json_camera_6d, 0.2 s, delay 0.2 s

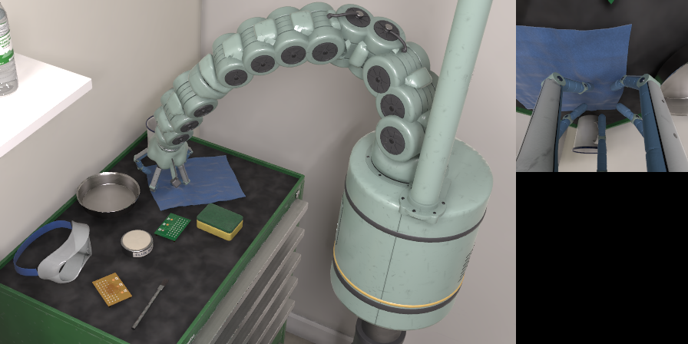R -241 4 1884, -20 38 90, -75 -65 11, 55, tips 0 -34 192, 32 -11 191, 20 27 191, -20 27 191, -32 -11 192. Camera 1212, 6 -78 -62
{"arm": {"position": [-0.241, 0.004, 1.884], "rotation": [-0.632, 0.656, -0.412, -0.749, -0.654, 0.108], "gripper": 0.055, "thumb": [0.000, -0.034, 0.192], "index": [0.032, -0.011, 0.191], "middle": [0.020, 0.027, 0.191], "ring": [-0.020, 0.027, 0.191], "little": [-0.032, -0.011, 0.192]}}

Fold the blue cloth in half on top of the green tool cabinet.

{"arm": {"position": [-0.240, 0.010, 1.885], "rotation": [-0.633, 0.655, -0.414, -0.748, -0.655, 0.107], "gripper": 0.039, "thumb": [0.000, -0.024, 0.191], "index": [0.025, -0.008, 0.192], "middle": [0.015, 0.021, 0.191], "ring": [-0.015, 0.021, 0.191], "little": [-0.024, -0.007, 0.192]}}
